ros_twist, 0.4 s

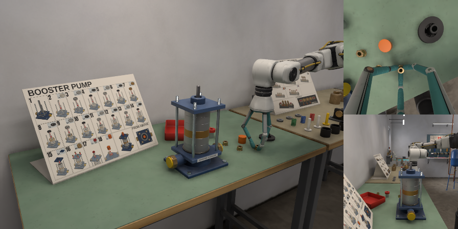R 427 -56 14, 0 0 -100, -91 -42 0, 14, tips 0 -13 198, 12 7 199, -11 6 199. Camera -149 811 458, 75 -58 -31, -61 -79 1

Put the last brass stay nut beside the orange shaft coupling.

twist: {linear: {x: 0.002, y: 0.002, z: -0.002}, angular: {x: 0.00, y: 0.00, z: 0.00}}
gripper: {position: 0.000}
thumb: {thumb_x: 0.000, thumb_y: 0.000, thumb_z: 0.000}
index: {index_x: 0.000, index_y: 0.000, index_z: 0.000}
middle: {middle_x: 0.000, middle_y: 0.000, middle_z: 0.000}
